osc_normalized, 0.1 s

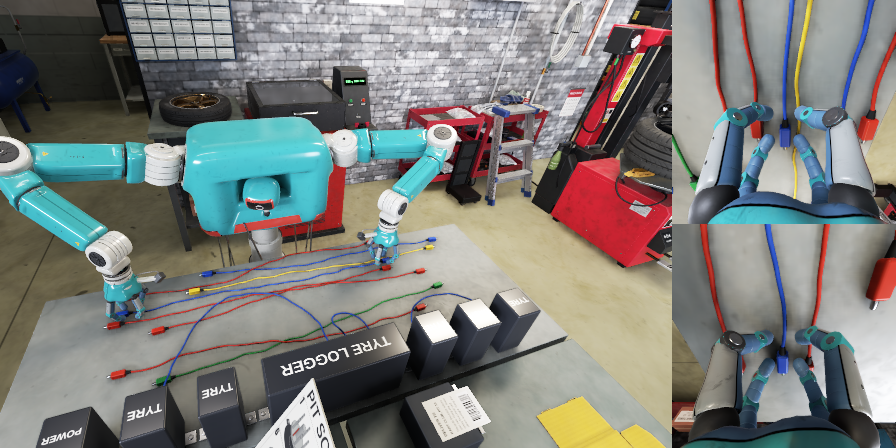R 290 -409 838, -1 -7 -100, 70 -72 5, 36, tips 0 -25 123, 25 0 124, 0 24 123, -25 0 123. L 301 333 845, 1 -4 -100, -72 -70 2, 36, tips 0 25 123, 25 0 123, 0 -25 123, -25 0 123. Base. Camera 1008 -126 1591, -74 30 -60, 34 94 6

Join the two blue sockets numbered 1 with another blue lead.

[0.004, 0.002, -0.005, 0.000, 0.000, 0.000, 0.43, 0.000, 0.000, 0.000, 0.000, 0.000, 0.000, 0.000, 0.000, 0.000, 0.000, 0.000, 0.000, 0.004, 0.000, -0.013, 0.000, 0.000, 0.000, 0.43, 0.000, 0.000, 0.000, 0.000, 0.000, 0.000, 0.000, 0.000, 0.000, 0.000, 0.000, 0.000, 0.000, 0.000, 0.000]
